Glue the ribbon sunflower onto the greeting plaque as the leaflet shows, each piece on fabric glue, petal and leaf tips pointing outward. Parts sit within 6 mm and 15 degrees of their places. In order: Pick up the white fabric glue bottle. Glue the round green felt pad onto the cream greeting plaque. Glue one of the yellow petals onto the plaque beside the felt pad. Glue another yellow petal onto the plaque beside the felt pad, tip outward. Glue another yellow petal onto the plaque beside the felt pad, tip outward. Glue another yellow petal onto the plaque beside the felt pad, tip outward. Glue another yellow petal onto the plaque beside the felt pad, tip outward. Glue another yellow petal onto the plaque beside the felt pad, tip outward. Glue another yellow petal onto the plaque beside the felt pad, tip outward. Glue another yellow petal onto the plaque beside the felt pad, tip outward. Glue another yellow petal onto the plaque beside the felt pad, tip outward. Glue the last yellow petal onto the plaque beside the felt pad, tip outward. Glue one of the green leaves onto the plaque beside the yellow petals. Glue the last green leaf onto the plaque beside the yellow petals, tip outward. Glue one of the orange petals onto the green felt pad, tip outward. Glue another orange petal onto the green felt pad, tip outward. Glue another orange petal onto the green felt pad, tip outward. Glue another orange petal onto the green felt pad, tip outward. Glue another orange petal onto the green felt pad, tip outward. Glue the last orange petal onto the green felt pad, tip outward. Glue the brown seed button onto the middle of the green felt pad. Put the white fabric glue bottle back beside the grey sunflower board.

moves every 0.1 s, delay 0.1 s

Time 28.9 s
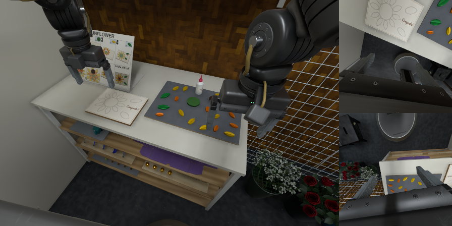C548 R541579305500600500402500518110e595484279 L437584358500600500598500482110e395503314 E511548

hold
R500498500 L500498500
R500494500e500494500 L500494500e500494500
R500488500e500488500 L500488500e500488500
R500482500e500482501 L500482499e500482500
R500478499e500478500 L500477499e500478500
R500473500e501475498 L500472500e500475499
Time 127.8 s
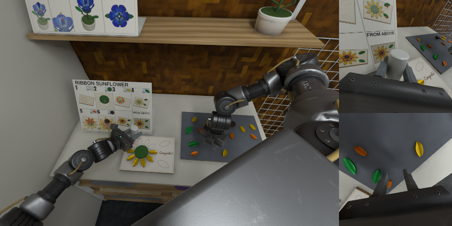C552 R555681339500600500579500439041e604574345 L460671355556542571579500438037e400625249 E471551

R549508493500487500500
R538507494500490500500
R521504497501494500500 L500500500
R508501499
hold
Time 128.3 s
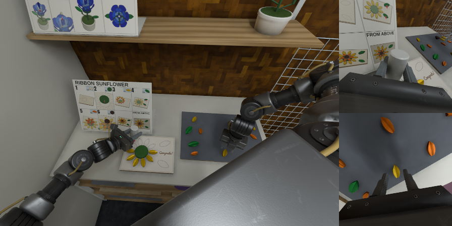C552 R576685336500600500589500455041e620571334 L460671355556542571579500438037e400625249 E471551

hold
hold
R499512501500501500500e491505507 L501505500
R498523501 L501510501
R498523502 L501513501
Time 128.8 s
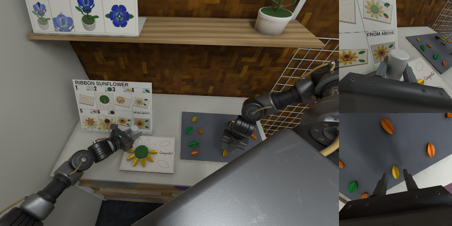C552 R576686336500600501589500455041e619571335 L460672355556542571579500438037e401625249 E471551

R499513501 L500509501
R500505500 L500505499
hold
hold
R500500500500500500472
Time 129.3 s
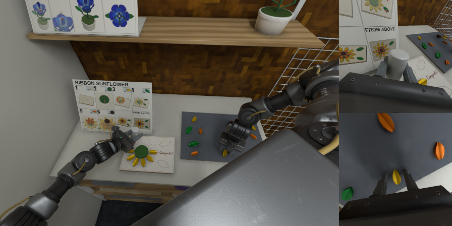C552 R576692336501600501589500455041e616574337 L461675356556542571579501438037e403626249 E471551

hold
hold
hold
hold
hold
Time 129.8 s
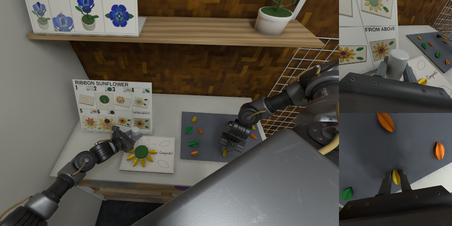C552 R576692336501600501589500455022e616574337 L461675356556542571578500438037e403626249 E471551

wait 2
R499485500 L499490499
R496472501500498500500 L497479497
R481464503500492500500 L489471487e475492488
R464469505499486500500 L480474474e467493476
R447480507499482500500 L471483464
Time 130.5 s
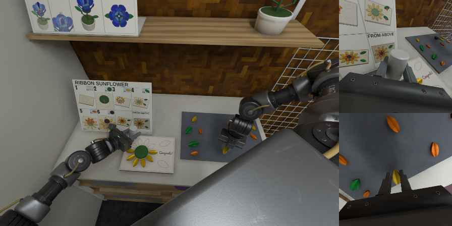C552 R571683337500600501592500460022e618570336 L458668353556543571579501438037e398625247 E471551

R439492508500481499500 L466492460
R436499506500480499500 L465497458
R436500503500480500500e436510532 L466497456
R437500499500481500500 L467497456
R437500497500481500500 L467498458
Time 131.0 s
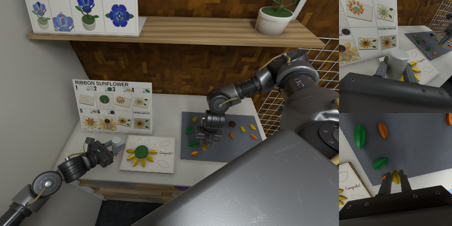C552 R543679339500600500600500492022e595574350 L443664332556543571579500438037e382623228 E471551

R437500496500481500500 L472498465
R436500496500482500500 L479498474
R436500496500481500500 L489499485
R437500496500481500500
R437500497500481500500e436500500 L500500499
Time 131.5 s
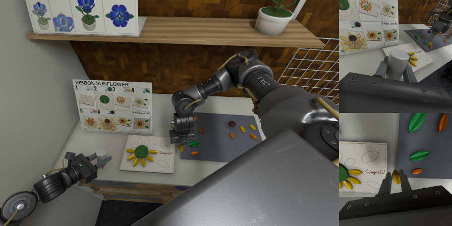C552 R512679338501600500597499523022e563578358 L432663319556542571579500438037e374618212 E471551

R438501498500482500500e437499496
R437501500500481500500
R436503503500481501500
R437505507500481501500
R438509511501481501500
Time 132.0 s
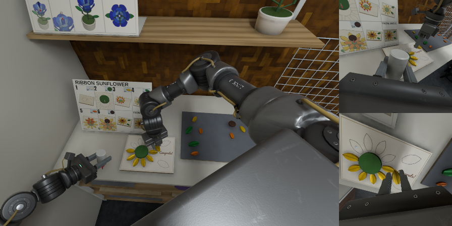C552 R482680338501600500585499553022e533579355 L432663319556542571579500438037e374618212 E471551

R440511515501481500500
R443512517501482500500
R451510517500484501500
R461509514500487501500
R478506509
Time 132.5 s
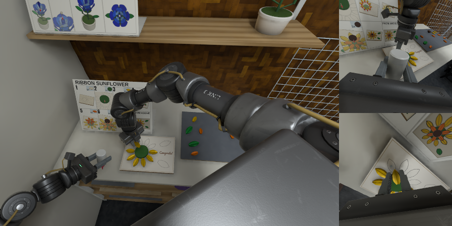C552 R455685345501600500566500575022e507581343 L432663319556542571579500438037e374618212 E471551

R491503504501497500500
R500500502
hold
hold
hold
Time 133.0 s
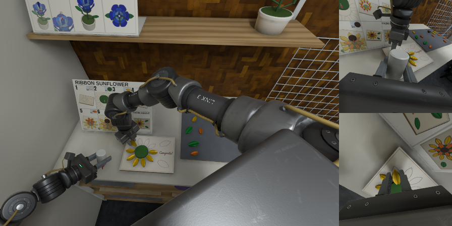C552 R451686347501600500562499578022e500582338 L432663319556542571579500438037e374618212 E471551

R500508500
R500514500
R500516500
R500511500
R500506500
R500503500500500501510
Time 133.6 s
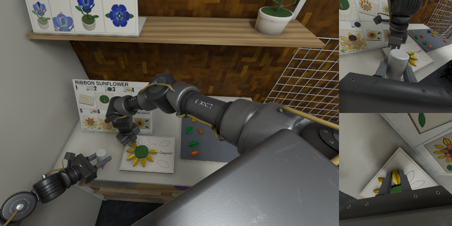C552 R451691347501600500563499578022e499586335 L432663319556542571579500438037e374618212 E471551

R500503500500500500505
hold
R500500500
L500499500
hold
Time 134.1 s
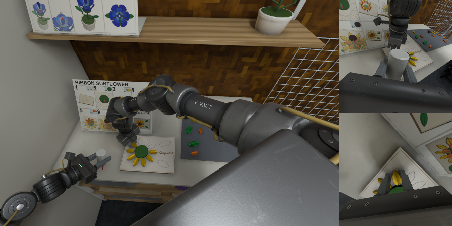C552 R451692347501600500563499578027e498586335 L432663319556542571579500438037e374618212 E471551

R501497500
R501486500
R504474499
R517469496500502501500
R535471493500504500514e538475534 L501500500
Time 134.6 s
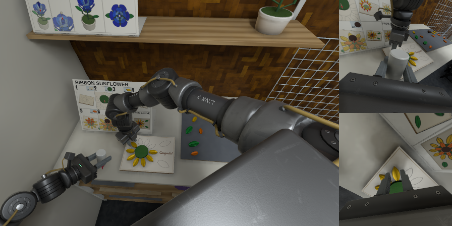C552 R452686346501600501563499578027e501583338 L432663319556542571579500438037e374618212 E471551

R549481491500504500500 L506500505
R557492491499504500500 L511500512
R561499493499504500500 L518501520
R561500496499504500500 L523501526
R560500499499504500500 L527501530e517507533
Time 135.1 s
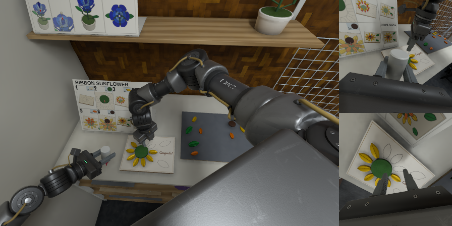C552 R476679343500600501568499573041e523576353 L437664325556542571578500438037e376620216 E471551

R561500502499504499500 L528501531
R561500505500504499500 L528501532
R560500507500504500500 L529502531
R560500510500505500500e557494504 L529501531
R560500512500505500500e556491501 L529503531
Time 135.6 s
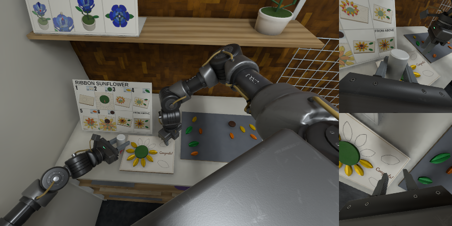C552 R505679345500600501573500569041e550575359 L450665340556542571578500438037e386624232 E471551

R558500514500504500500 L528504531
R558500516500504500500 L527507531
R558500518500504500500 L526510529
R557499518500504500500 L525512527
R557499519500504499500 L520511522
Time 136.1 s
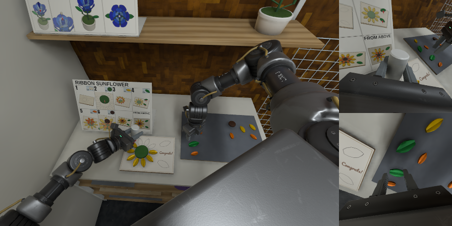C552 R533679352500600501578500563041e578571357 L463668355556542571578500438037e399625247 E471551

R557499520500504500500 L514509515
R557500520500504500500e543489483 L506506507
R557500520500504500500e542493480 L502502502
R555499519500504500500e539498478
R557499520500504500500e536498478
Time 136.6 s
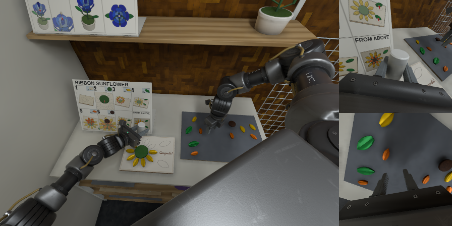C552 R561679362500600500582500558041e600566349 L468671360556542571579500438037e407625254 E471551

R558499519500504500500
R558500518500504500500
R558501517500505499500
R558502516500504499500
R558504514501504500500
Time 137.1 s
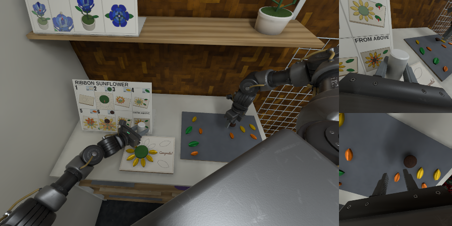C552 R589679371500600500586500552041e615565340 L468671360556542571579500438037e407625254 E471551

R559506513501504500500
R559508510500504500500
R558509508500504500500
R550508506501504500500
R539506505501503499500
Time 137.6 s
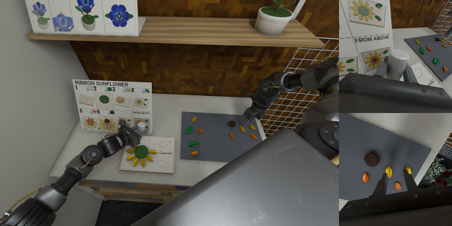C552 R616683376500600500589500546041e620566335 L468671360556542571579500438037e407625254 E471551

R522503503
hold
R501500500
hold
R500500499
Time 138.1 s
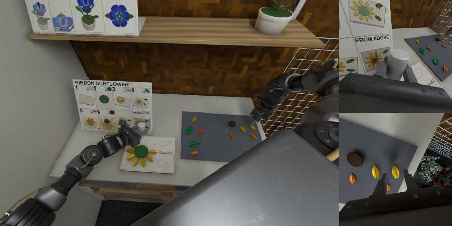C552 R625684377501600500590499544041e621568334 L468671360556542571579500438037e407625254 E471551

hold
hold
hold
R500500499
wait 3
R499512500500501500500 L500505501
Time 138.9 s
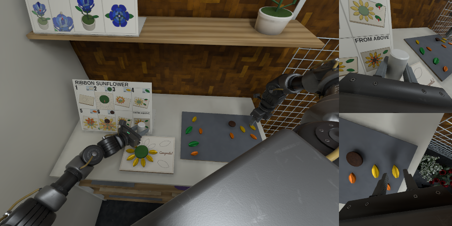C552 R625684377501600500590499544041e621568334 L468671360556542571579500438037e407625254 E471551

R498524500 L500511501
R498524499 L500512501
R500515500500501500500 L500510501
hold
hold
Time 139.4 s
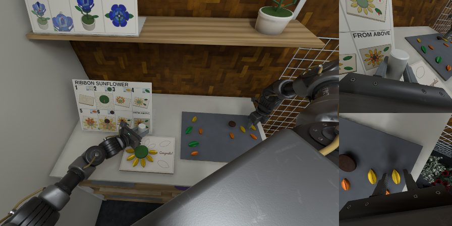C552 R624692376501600500590499543041e617574336 L468675361556542571579500438037e409626254 E471551

hold
R499500500500500500472 L499501499
hold
R500500500
hold
